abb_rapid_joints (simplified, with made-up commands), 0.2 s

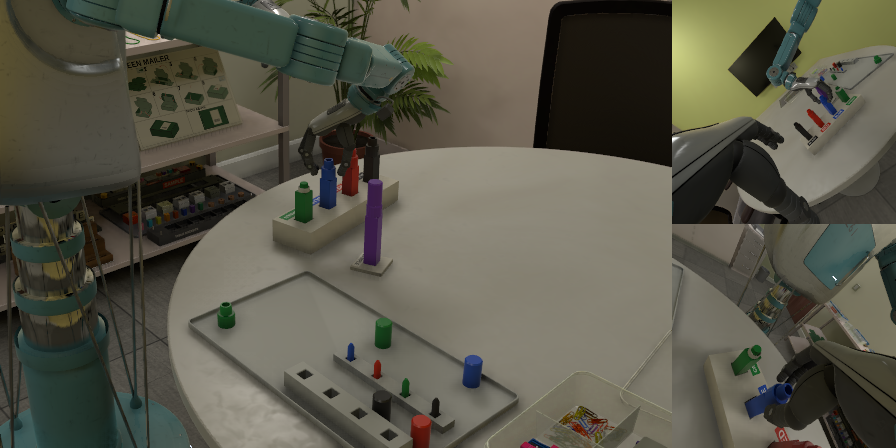R joints 75 33 -91 59 117 -85 -115, 468 -218 123, 0 1 -100, -71 71 1, 35, tips 15 22 124, 21 72 125, 4 72 125. L joints 68 24 -52 56 100 -69 -64, 592 103 234, 4 -26 -97, -17 95 -26, 96, tips 15 12 123, 21 -106 124, 4 -106 125. Torso joints 352. Base. Camera -444 -1375 747, 56 69 -45, 78 -62 2
T_ROB_R: MoveAbsJ [75.5,32.7,-90.9,58.5,117.4,-85.2,-115.4], v10, fine, tool0;
T_ROB_R: g_MoveTo 35.1;
T_ROB_R: Set_thumb [14.8,21.6,124.5];
T_ROB_R: Set_index [20.8,71.6,125.4];
T_ROB_R: Set_middle [3.9,71.9,125.2];
T_ROB_L: MoveAbsJ [67.8,23.5,-52.2,56.4,100.4,-68.9,-64.2], v10, fine, tool0;
T_ROB_L: g_MoveTo 96.0;
T_ROB_L: Set_thumb [15.2,12.0,123.1];
T_ROB_L: Set_index [21.2,-105.7,124.2];
T_ROB_L: Set_middle [4.1,-106.2,125.3];
Set_torso [351.8];
Set_base [0.0,0.0,0.0];

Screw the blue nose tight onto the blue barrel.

T_ROB_R: MoveAbsJ [78.4,23.6,-96.7,49.6,113.0,-96.2,-136.6], v200, fine, tool0;
T_ROB_R: Set_thumb [14.9,21.0,124.5];
T_ROB_R: Set_index [20.8,71.8,125.5];
T_ROB_R: Set_middle [3.9,71.6,125.1];
T_ROB_L: MoveAbsJ [67.7,23.5,-52.2,56.3,100.5,-68.8,-64.4], v10, fine, tool0;
Set_torso [352.7];
Set_base [0.2,0.1,0.0];
